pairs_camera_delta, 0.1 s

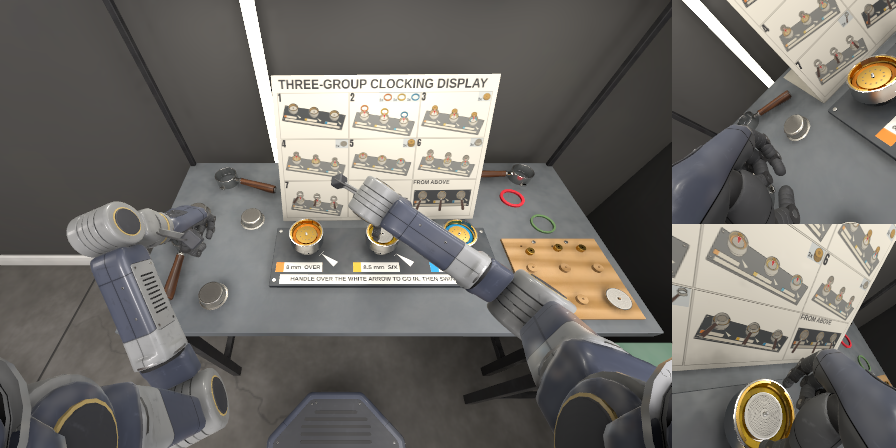R 126 6 715, 0 60 80, 65 -61 46, 42, tips 15 7 124, 15 85 125, 6 43 71, -10 41 62, -22 40 56. L -293 44 640, 0 60 80, -19 79 -58, 4, tips 18 -33 106, 18 -61 108, 7 -43 74, -10 -40 66, -21 -39 60. Base. Head 0 53. Camera 660, 0 -60 -80

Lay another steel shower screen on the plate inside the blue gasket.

R: position x=+33 y=+3 z=-19 rotation rx=-0.1 ry=+1.8 rz=+2.3 grip=+1 thumb thumb_x=+0 thumb_y=+1 thumb_z=+0 index index_x=+0 index_y=+1 index_z=+0 middle middle_x=+0 middle_y=+0 middle_z=+2 ring ring_x=+0 ring_y=+0 ring_z=+2 little little_x=+0 little_y=-1 little_z=+2 | L: position x=+0 y=+0 z=+0 grip=+1 thumb thumb_x=+0 thumb_y=+0 thumb_z=+0 index index_x=+0 index_y=+0 index_z=+0 middle middle_x=+0 middle_y=-1 middle_z=+0 ring ring_x=+0 ring_y=+0 ring_z=+0 little little_x=+0 little_y=+0 little_z=+0 | base forward=+0 left=+0 turn_left=+0.0
